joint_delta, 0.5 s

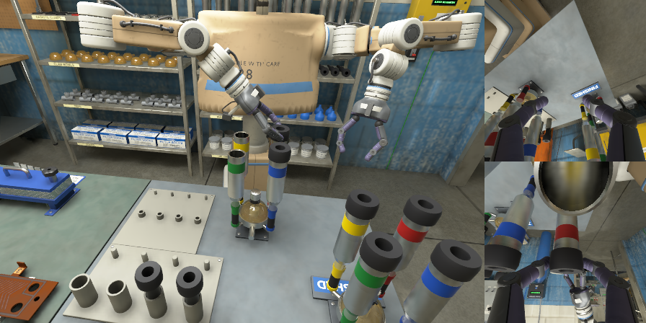R joints 103 26 -96 123 -41 -5 19, 331 30 1056, 12 70 -71, -99 17 1, 43, tips 0 -28 145, 0 31 146. L joints 110 57 -98 138 -72 -1 42, 342 250 1001, 27 -22 -94, 65 76 0, 54, tips 0 36 146, 0 -35 147. Torso joints 523. Base. Camera 950 -104 1357, -84 5 -54, 4 100 3

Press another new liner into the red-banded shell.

R478498488493505486479485t500539480i500443465 L499499500494500501496501t500501500i500500500 B500500500
